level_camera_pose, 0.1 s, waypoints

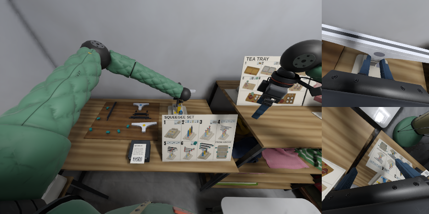R 417 318 334, -1 100 0, -66 0 -75, 110. L 146 552 701, 1 70 71, 100 0 -1, 25. Base. Camera 701, 0 68 73, 100 0 0
R604579334499600500434500425110 L537638425501570571600500499025 B500500500

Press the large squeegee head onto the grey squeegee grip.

R604580334 L537638425501571571600500498041
